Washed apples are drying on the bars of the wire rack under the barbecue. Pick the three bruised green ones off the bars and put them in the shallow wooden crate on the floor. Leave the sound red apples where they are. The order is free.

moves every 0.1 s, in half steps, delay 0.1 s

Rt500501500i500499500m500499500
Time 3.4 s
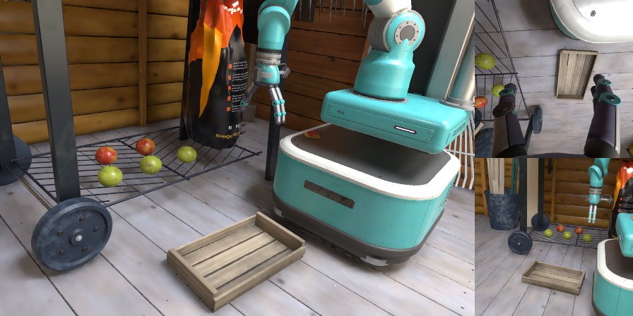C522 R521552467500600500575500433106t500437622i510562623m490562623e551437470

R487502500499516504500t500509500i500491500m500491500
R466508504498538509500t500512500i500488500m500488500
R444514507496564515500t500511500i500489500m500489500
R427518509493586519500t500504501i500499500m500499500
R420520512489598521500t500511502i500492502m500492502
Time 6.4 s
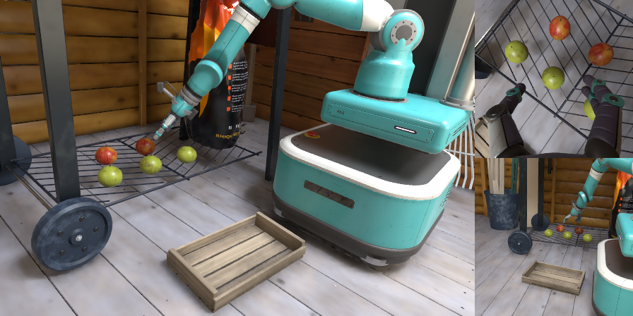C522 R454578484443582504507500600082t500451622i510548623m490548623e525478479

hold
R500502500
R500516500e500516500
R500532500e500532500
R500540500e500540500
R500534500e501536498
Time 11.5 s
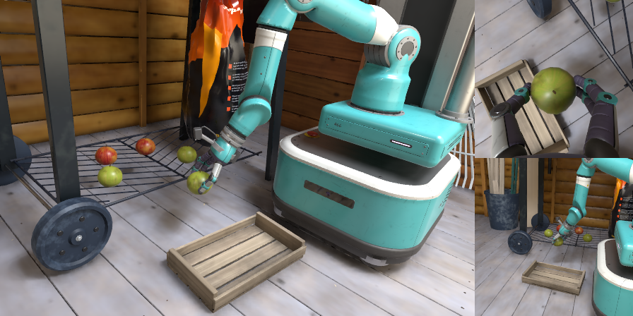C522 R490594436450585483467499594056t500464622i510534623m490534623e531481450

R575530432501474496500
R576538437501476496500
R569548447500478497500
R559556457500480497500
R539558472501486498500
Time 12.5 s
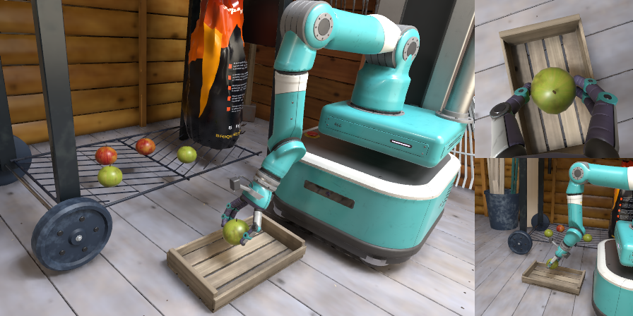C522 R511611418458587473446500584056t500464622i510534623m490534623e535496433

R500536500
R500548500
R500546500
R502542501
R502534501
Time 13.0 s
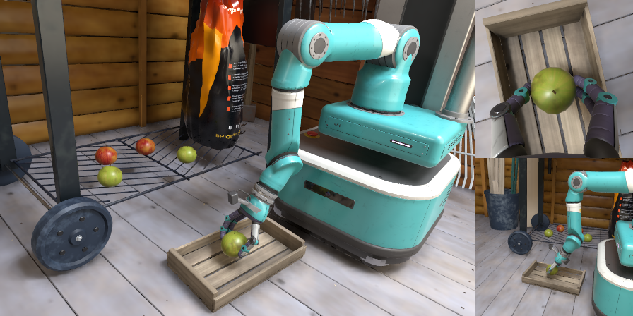C522 R511622419458587473446500584056t500464622i510534623m490534623e535507433

R500526500
R500518500t500509499i500492499m500492499
R500510500t500503500i500497500m500497500
R500506500t500499500i500501500m500501500
Rt500498500i500502500m500502500
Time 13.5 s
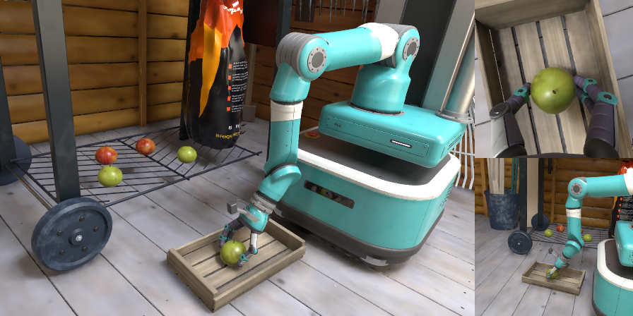C522 R511627418458587473446500584058t500462622i510534623m490535623e535512434

Rt500497500i500504500m500504500
Rt500496500i500505500m500504500
Rt500491500i500510500m500509500
Rt500493500
Rt500496500
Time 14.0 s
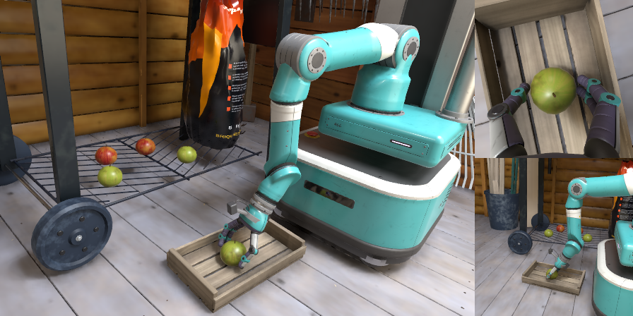C522 R511627419458587473446500584074t500454622i510543623m490543623e535512434

hold
R500496500t500498500i500503500m500503500
R502472501t500497500i500503500m500503500
R502444501m500503500
R502416504
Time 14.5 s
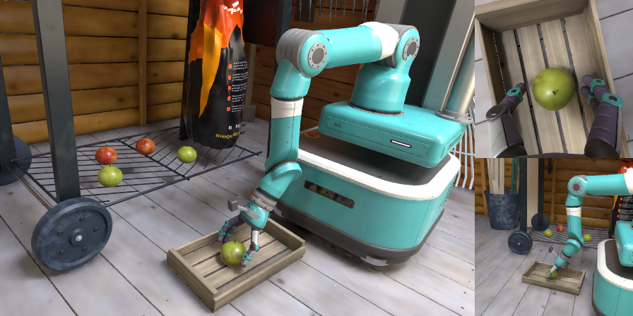C522 R512621419458587473446500584082t500451622i510547623m490547623e535506433

R498398509500502500500
R491392518499506502500
R481396528499510502500
R467408543499514502500
R455422559499520502500
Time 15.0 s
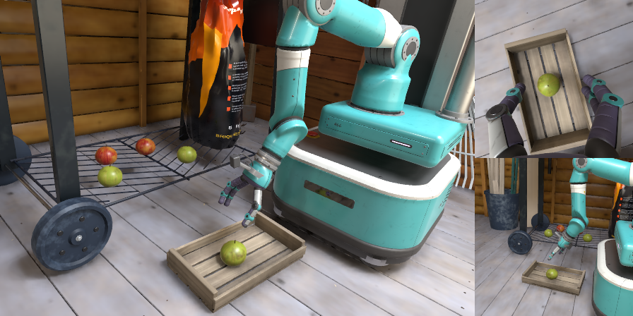C522 R508595425455586475452500588083t500451622i510548623m490548623e535481440

R447440572499526502500
R445454581500528503500
R444464588500528503500
R446472592500528503500
R451478596500530503500
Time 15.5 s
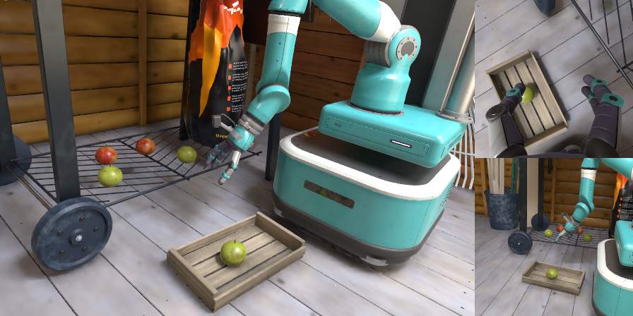C522 R494583446449585486474500597083t500451622i510548623m490548623e533470457

R456480600500530503500
R462484602500530503500
R465486604500528503500
R471490606502528504500
R475494607502528504500
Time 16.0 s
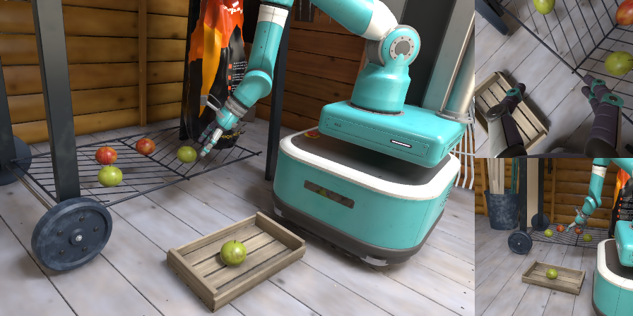C522 R485579473445583499499500600083t500451622i510548623m490548623e532468474

R480500608500528503500
R483504608500528503500
R485512605500526503500
R487520596502524501500
R487528573502518501500
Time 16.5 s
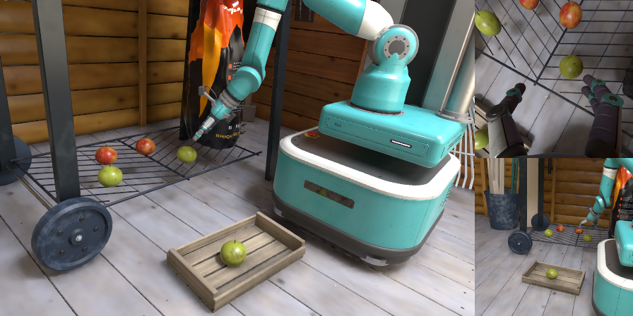C522 R480581501445582512522501597083t500451622i510548623m490548623e532472489

R486532547502510501500
R492522524502504501500
hold
R500500500
hold
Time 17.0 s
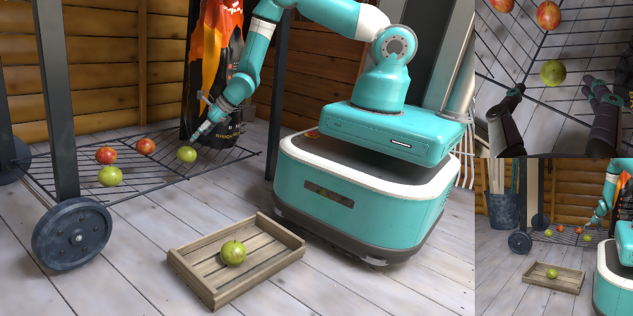C522 R479586507445582516527500596083t500451622i510548623m490548623e530477493

R498504499t500502500
R492520501i500499500m500499500
R482538504t500503500i500497500m500497500
R475554506t500504500i500498500m500498500
R471558508t500502500i500497500m500498500
R474554508i500499500
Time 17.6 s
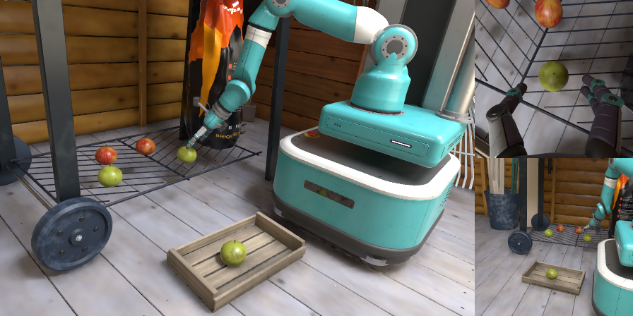C522 R475594508445582516527500596077t500454622i510546623m490546623e527488494

R478544506t500504500i500496500m500496500
R484534505t500503500i500496500m500496500
R488524503t500501500i500498500m500499500
R493512502t500505500i500495500m500496500
Rt500499500i500499500m500499500
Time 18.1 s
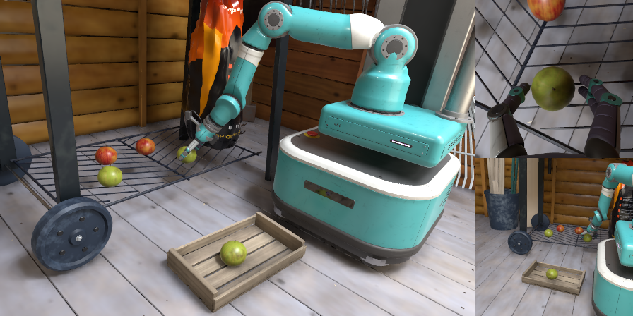C522 R470604510445582516527500596071t500457622i510542623m490543623e526497494

Rt500504500i500495500m500495500
Rt500501500i500497500m500497500
Rt500509500i500495500m500490500
Rt500509500i500495500m500495500
Rt500503500i500495500m500495500
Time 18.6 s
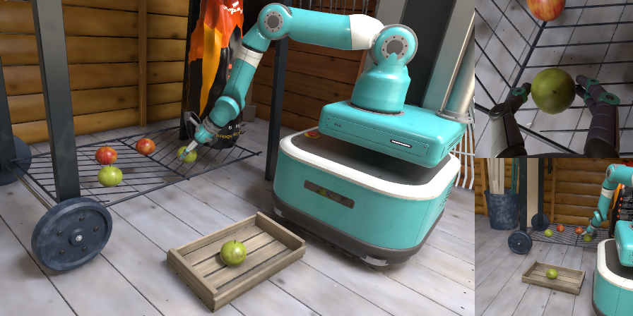C522 R470604510445582516527500596059t500463622i510536623m490537623e526497494

Rt500495500i500495500m500501500
Rt500499500i500498500m500498500
Rt500506500i500496500m500495500
Rt500512499i500492499m500491499
Rm500491499
Rt500512499i500489499m500489499
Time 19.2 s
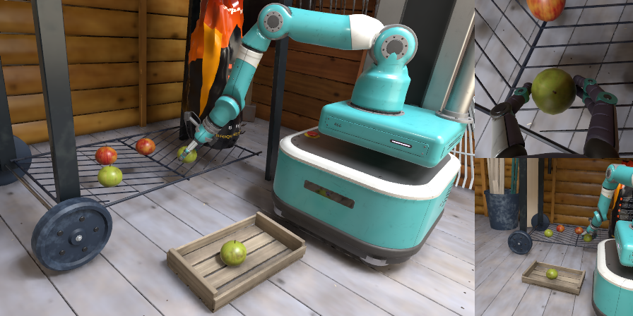C522 R470604510445582516527500596057t500463622i510533623m490535623e526497494

Rm500488499
Ri500489499
Rt500513499m500489499
R500498500
R507484498
R518466493
R534448478500498497500
R548442464498494493500
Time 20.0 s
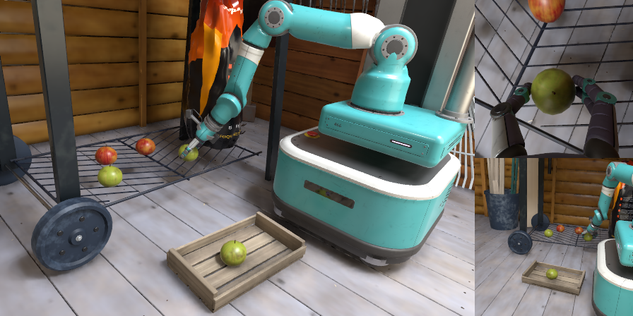C522 R472599509445582516527500596056t500463623i510532623m490534623e527490493

R555450439497488490500
R554466418497484488500
R549482404498480486500
R547492400498476486500
R545498399497474488500
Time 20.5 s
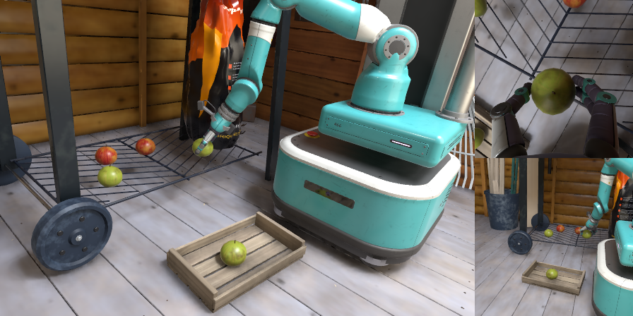C522 R485590490451587508514499599056t500463623i510532623m490534623e528476482

R547502397499474489500
R548506398500472487500
R551508401500470487500
R556510404500470487500
R559512407500470487500
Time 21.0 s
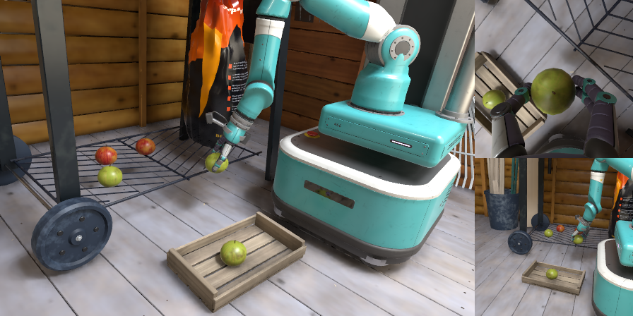C522 R498591464460592497490499599056t500463623i510532623m490534623e530474465

R564516410503470487500
R569520414503468487500
R571528421501468488500
R575534426501468488500
R572548437503470490500
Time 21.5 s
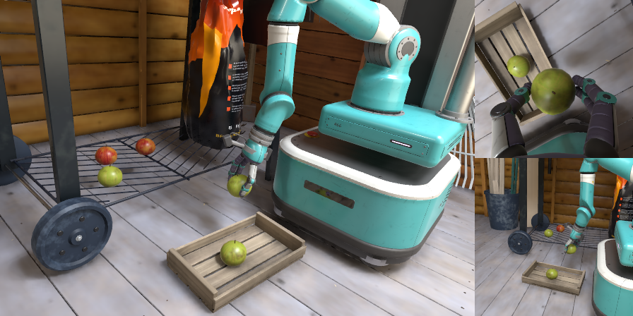C522 R515597441472595489463500593056t500463623i510532623m490534623e533478446

R562556449505476491500
R543558467502484494500
R522550484500490497500
R509532495
hold
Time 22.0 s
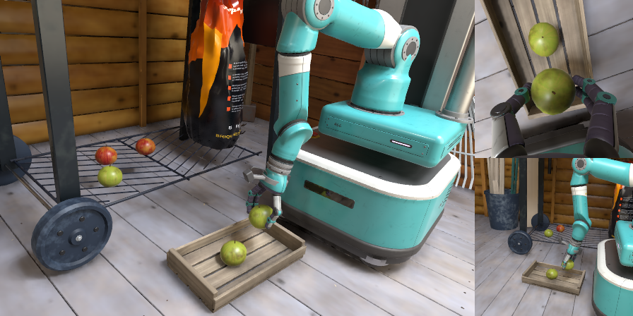C522 R527610432479597488449500586056t500463623i510532623m490534623e534490436

hold
R499498502
hold
hold
R500518500
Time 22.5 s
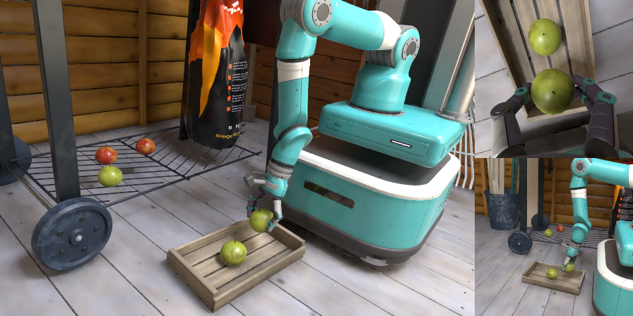C522 R527611432479597487449500586056t500463623i510532623m490534623e534490436

R500536500
R500548500
R500548500
R500544500
R500536500
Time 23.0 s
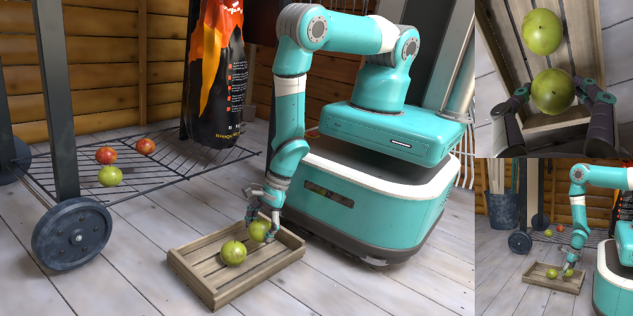C522 R527621432479597487449500586056t500463623i510532623m490534623e533501436

R500528500
R500520500t500510499i500493499m500492499
R500512500t500503500i500498500m500497500
R500506500t500499500i500501500m500501500
Rt500498500i500502500m500502500
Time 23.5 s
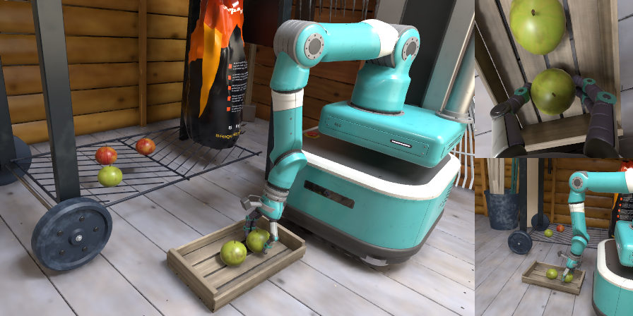C522 R527626432479597487449500586057t500463622i510532623m490535623e533506436

Rt500497500i500504500m500504500
Rt500496500i500505500m500505500
Rt500491500i500512500m500509500
Rt500494500m500508500
hold
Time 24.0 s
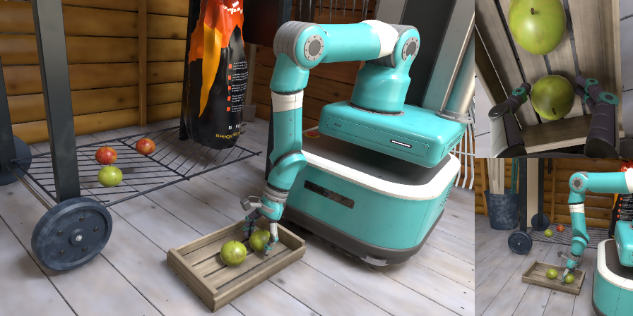C522 R527627432479597487449500586071t500456623i510540623m490542624e533506436

hold
R502470501
R503438502t500497500i500503500m500503500
R499410502496502505500t500495500i500504500m500504500
R490398503495506509500t500496500
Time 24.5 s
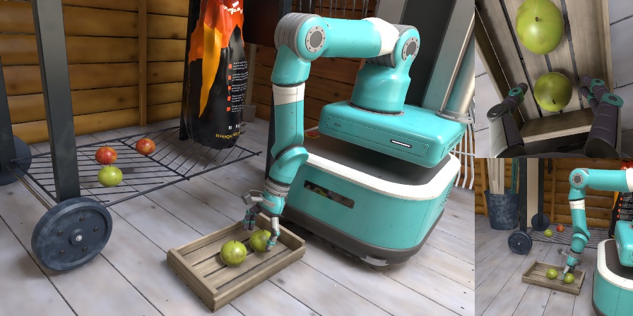C522 R527619432479597487449500586079t500453623i510546623m490546623e534496436

R470398502492512517500t500490500i500510500m500510500
R449408504489516521500t500486500i500514500m500514500
R426428504486520527500
R412446506488524529500t500493499
R400460509488524529500i500502500
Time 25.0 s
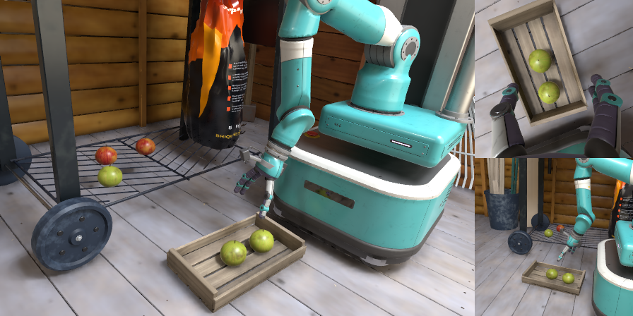C522 R515596433459590483460500592106t500437623i510562623m490562623e535478442

R393468514490524530500
R393476521492526529500
R392480525494526528500
R393486531495524526500
R393488537496522525500
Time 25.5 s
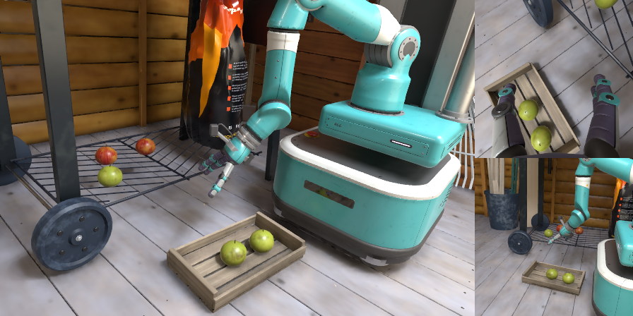C522 R487588438436576488482500598106t500436622i510563623m490562623e531481449

R395492541498522526500
R396494543499522524500
R398500547500522523500
R400504551500522523500
R402510551501520521500
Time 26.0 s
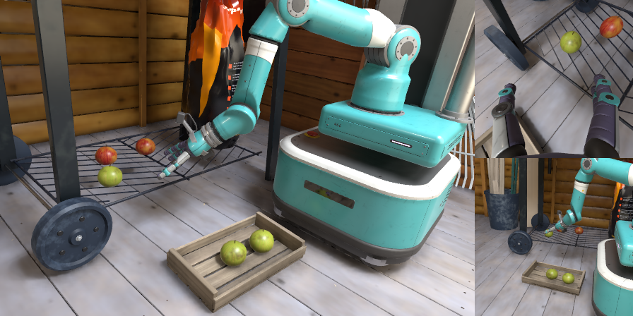C522 R459586450420560501501500600106t500436622i510563623m490562623e526492456

R409516549501518518500
R428522538500512513500
R448524525501508508500
R471518511
R490508503
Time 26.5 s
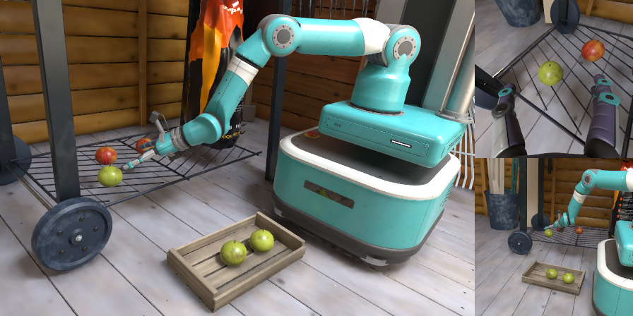C522 R440590460414550511513500599106t500436622i510563623m490562623e524507460

hold
hold
R492510501
R479518504
R468526506500502500500
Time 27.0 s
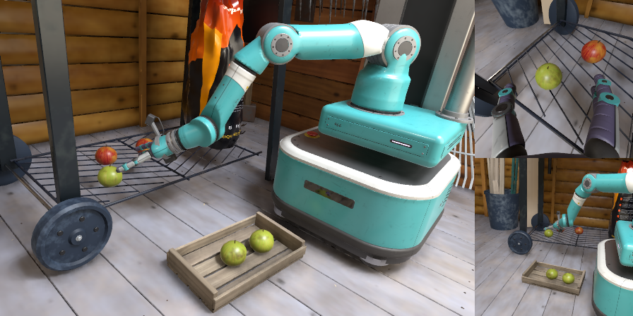C522 R438592461414550512513500599106t500436622i510563623m490562623e524510461

R462528506
R464528505
R468522506500502500500
R475518506
R482512507
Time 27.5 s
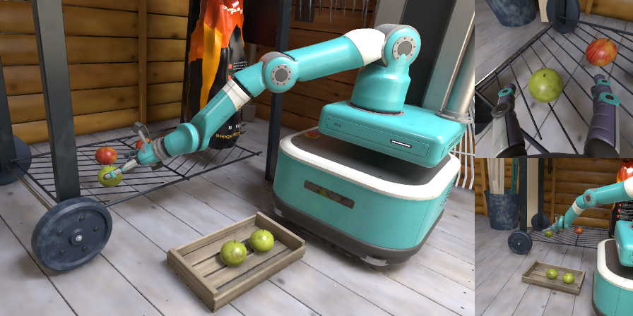C522 R429599462415551513515500599106t500436622i510563623m490562623e528528463

R488508509
R493504509
R496502512500502500500
R497500513500504500500
R498500516
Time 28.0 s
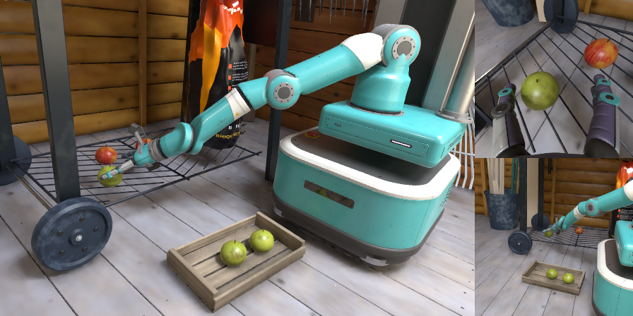C522 R428600465415551514516500599106t500436622i510563623m490562623e531536465

R498500516500502500500
R499500517500504500500
R499500517
R499500514
R500500513500502500500
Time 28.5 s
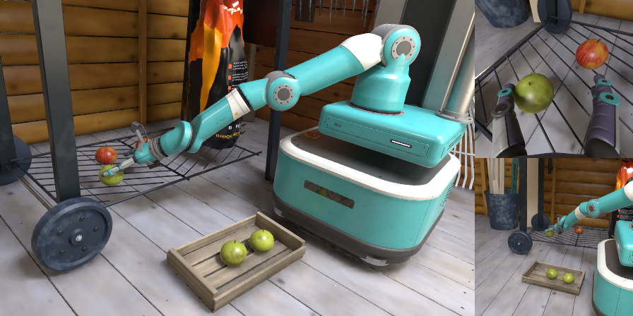C522 R427600469415551516518500598106t500436622i510563623m490562623e531536466

Rt500501501
R499498504
hold
hold
hold
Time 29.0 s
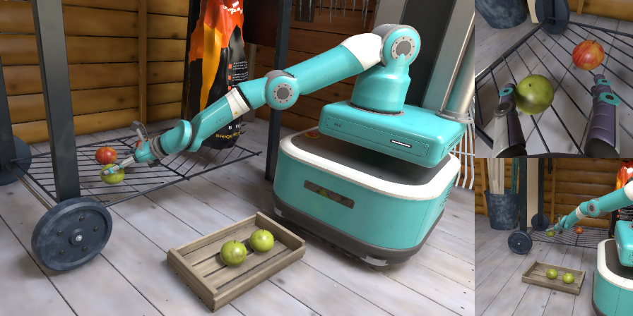C522 R427600470415551517519500598106t500436623i510563623m490562623e531536467

hold
R500502503t500501500i500499500
R501502506502502501500t500505501i500496501m500497501
R501500508t500509503i500493502m500493502e497496500
R501500508500504500500e496492502
R501500511t500509503i500493502m500493502
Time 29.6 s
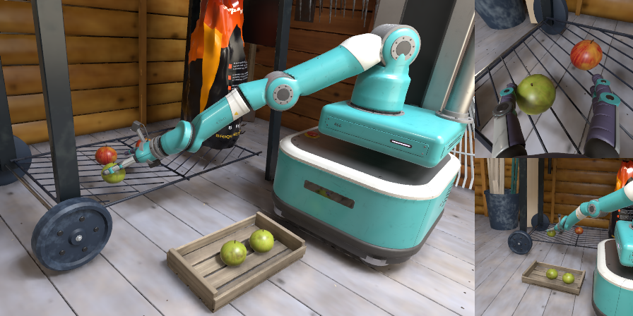C522 R427600472415550518520500598103t500442624i510558625m490559625e531536467

R501500511500504500500t500504501i500497501m500498501
R501500511500504500500t500505501i500497501m500497501
R501500511500504500500t500501500i500501500m500500501
R501500511500504500500t500503501i500498501m500498501
R503500510502504501500t500499500i500501500m500501500
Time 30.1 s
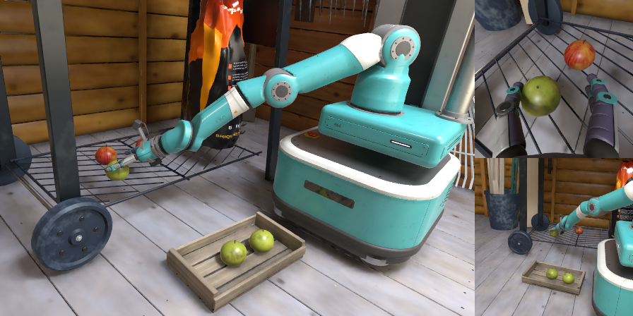C522 R428600475416550521524500597093t500447626i510554626m490555626e530535468

R504500508t500502501i500498501m500498500
R504500508500502500500t500499500i500501500m500501500
R504500508t500503500i500498500m500498500
R504500505500502500500t500504500i500498500m500498500
Ri500497500m500497500
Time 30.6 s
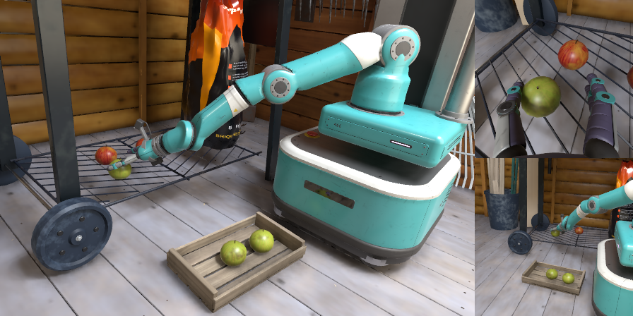C522 R429600477416550522526500597091t500448626i510553626m490553627e529532468

Rt500504500i500497500m500497500
R500500500t500504500i500497500m500497500
Rt500504499i500497499m500497499
Rt500504499i500497499m500497499
Rt500504499i500497499m500497499
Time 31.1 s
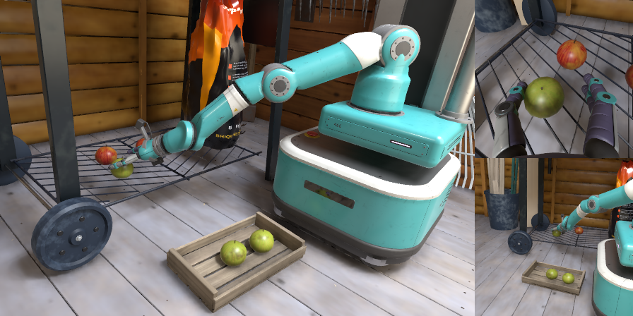C522 R429600477416550523526500596080t500454626i510548626m490548626e529532468

Rt500505499i500496499m500496499
Rt500505499i500495499m500495499
Rt500505499i500495499m500495499
Rt500491498i500506498m500506498
hold
